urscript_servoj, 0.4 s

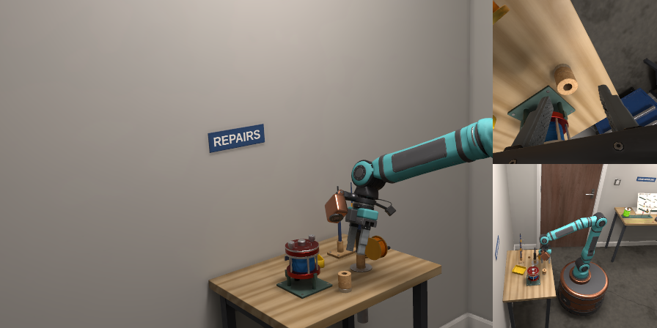R joints -20 -12 123 24 71 -70, 450 234 127, -14 36 -92, -98 11 19, 60. Base. Camera -817 1087 722, 91 -37 -20, -40 -92 -8
servoj([-0.3511, -0.2115, 2.1521, 0.4168, 1.2405, -1.2187])
rq_move(117)
set_base([0.000, 0.000, 0.0000])

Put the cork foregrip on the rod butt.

servoj([-0.5074, -0.1894, 2.1783, 0.2286, 1.0516, -1.1599])
set_base([0.000, 0.000, 0.0001])
